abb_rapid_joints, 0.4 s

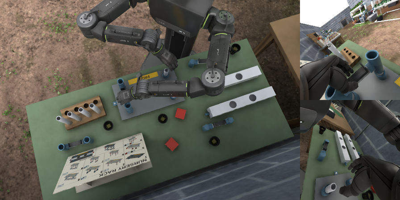R joints 90 27 -83 132 85 -58 17, 296 63 197, -2 2 -100, 0 100 2, 48, tips 13 9 105, 18 70 106, 3 70 105, -11 70 102, -23 72 91. L joints 100 19 -110 90 91 -34 25, 541 -65 129, -8 -11 -99, -64 77 -4, 23, tips 13 -20 104, 18 -57 106, 4 -56 105, -10 -55 102, -23 -53 91. Torso joints 636. Base. Camera 743 190 1215, -22 -12 -97, -46 89 0
T_ROB_R: MoveAbsJ [90.3,27.3,-82.7,131.9,85.5,-58.2,17.4], vmax, fine, tool0;
T_ROB_R: g_MoveTo 48.5;
T_ROB_R: Set_thumb [12.6,8.6,104.9];
T_ROB_R: Set_index [17.6,69.7,105.5];
T_ROB_R: Set_middle [2.9,69.6,105.4];
T_ROB_R: Set_ring [-10.7,70.0,102.0];
T_ROB_R: Set_little [-23.4,71.7,91.3];
T_ROB_L: MoveAbsJ [99.9,19.2,-110.0,89.8,91.1,-34.3,24.9], vmax, fine, tool0;
T_ROB_L: g_MoveTo 23.5;
T_ROB_L: Set_thumb [13.0,-20.5,104.4];
T_ROB_L: Set_index [17.7,-57.1,106.0];
T_ROB_L: Set_middle [3.5,-56.0,105.3];
T_ROB_L: Set_ring [-10.4,-54.5,102.5];
T_ROB_L: Set_little [-22.8,-53.4,91.4];
Set_torso [636.5];
Set_base [0.0,0.0,0.0];

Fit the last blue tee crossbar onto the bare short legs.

T_ROB_R: MoveAbsJ [90.3,27.2,-82.7,131.9,85.4,-58.2,17.4], vmax, fine, tool0;
T_ROB_R: Set_thumb [12.7,8.7,104.9];
T_ROB_R: Set_middle [2.9,69.7,105.4];
T_ROB_R: Set_ring [-10.7,70.2,102.0];
T_ROB_R: Set_little [-23.3,71.8,91.3];
T_ROB_L: MoveAbsJ [107.7,28.7,-110.9,99.1,87.8,-36.2,32.8], vmax, fine, tool0;
T_ROB_L: g_MoveTo 47.8;
T_ROB_L: Set_thumb [13.0,-8.9,104.5];
T_ROB_L: Set_index [17.7,-69.6,105.0];
T_ROB_L: Set_middle [3.5,-68.8,105.3];
T_ROB_L: Set_ring [-10.4,-70.2,102.5];
T_ROB_L: Set_little [-23.4,-71.6,91.5];
Set_base [0.0,-0.1,0.0];
